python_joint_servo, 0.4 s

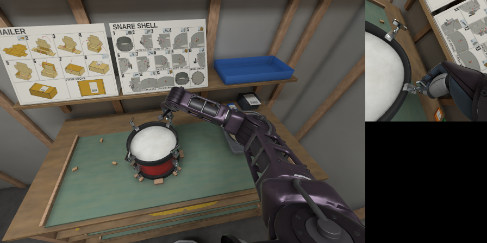R joints 60 37 -62 88 39 -70 29, 612 -164 224, 5 -18 -98, 97 24 0, 3, tips 13 31 105, 20 46 106, 5 47 105, -9 36 47, -19 36 43. Torso joints 835. Base. Head -22 46. Camera 126 -32 708, 64 -26 -72, -37 -93 0
arm.servo_j([1.054, 0.641, -1.082, 1.532, 0.677, -1.220, 0.508])
arm.gripper.move(0.003)
arm.move_thumb(0.013, 0.031, 0.105)
arm.move_index(0.020, 0.046, 0.106)
arm.move_middle(0.005, 0.047, 0.105)
arm.move_ring(-0.009, 0.036, 0.047)
arm.move_little(-0.019, 0.036, 0.043)
torso.move(0.835)
base.move(0.000, 0.000, 0.000)
head.move(-0.384, 0.801)

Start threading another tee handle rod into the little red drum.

arm.servo_j([1.057, 0.639, -1.080, 1.538, 0.669, -1.236, 0.525])
arm.gripper.move(0.000)
arm.move_thumb(0.017, 0.051, 0.097)
arm.move_index(0.017, 0.035, 0.102)
arm.move_middle(0.004, 0.039, 0.101)
arm.move_little(-0.018, 0.036, 0.043)
head.move(-0.382, 0.800)
